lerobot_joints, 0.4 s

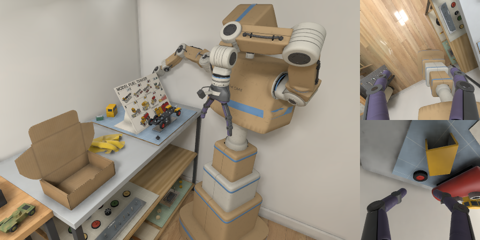R joints 45 100 -104 61 6 20 26, 232 -840 81, 55 -32 -77, 50 87 0, 57, tips 0 -37 146, 0 36 146. L joints 136 20 -108 99 -84 41 -106, 364 187 325, 0 0 -100, 0 -100 0, 126, tips 0 75 146, 0 -74 147. Torso joints 555. Base. Camera 849 696 690, -48 -74 -46, -85 53 3
{"right_j1.pos": 44.6, "right_j2.pos": 99.6, "right_j3.pos": -103.6, "right_j4.pos": 60.5, "right_j5.pos": 5.9, "right_j6.pos": 20.2, "right_j7.pos": 25.6, "right_grip.pos": 45, "right_thumb_x.pos": 0.0, "right_thumb_y.pos": -37.1, "right_thumb_z.pos": 145.8, "right_index_x.pos": 0.0, "right_index_y.pos": 36.2, "right_index_z.pos": 146.4, "left_j1.pos": 135.6, "left_j2.pos": 20.5, "left_j3.pos": -107.9, "left_j4.pos": 98.8, "left_j5.pos": -83.5, "left_j6.pos": 41.1, "left_j7.pos": -106.1, "left_grip.pos": 100, "left_thumb_x.pos": 0.0, "left_thumb_y.pos": 74.6, "left_thumb_z.pos": 146.0, "left_index_x.pos": 0.0, "left_index_y.pos": -74.0, "left_index_z.pos": 146.6, "t1.pos": 555.2, "forward.pos": 0.0, "left.pos": 0.0, "turn_left.pos": 0.0}

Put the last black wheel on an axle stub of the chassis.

{"right_j1.pos": 44.8, "right_j2.pos": 97.5, "right_j3.pos": -107.6, "right_j4.pos": 58.6, "right_j5.pos": 10.1, "right_j6.pos": 19.2, "right_j7.pos": 28.3, "right_grip.pos": 45, "right_thumb_x.pos": 0.0, "right_thumb_y.pos": -37.5, "right_thumb_z.pos": 145.8, "right_index_x.pos": 0.0, "right_index_y.pos": 36.4, "right_index_z.pos": 146.5, "left_j1.pos": 135.6, "left_j2.pos": 20.5, "left_j3.pos": -107.9, "left_j4.pos": 98.8, "left_j5.pos": -83.6, "left_j6.pos": 41.1, "left_j7.pos": -106.0, "left_grip.pos": 100, "left_thumb_x.pos": 0.0, "left_thumb_y.pos": 74.6, "left_thumb_z.pos": 146.0, "left_index_x.pos": 0.0, "left_index_y.pos": -74.0, "left_index_z.pos": 146.6, "t1.pos": 555.2, "forward.pos": -0.1, "left.pos": -0.3, "turn_left.pos": 0.0}
